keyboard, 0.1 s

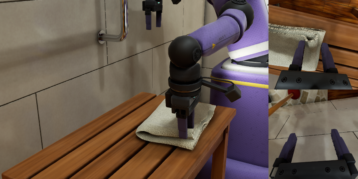R 71 164 1226, 0 100 0, -52 0 -85, 68. L 111 313 643, 8 99 12, -48 14 -87, 32. Camera 808, -1 32 95, 100 2 0

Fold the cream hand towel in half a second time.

L> a2 r5 s1 k2 j1
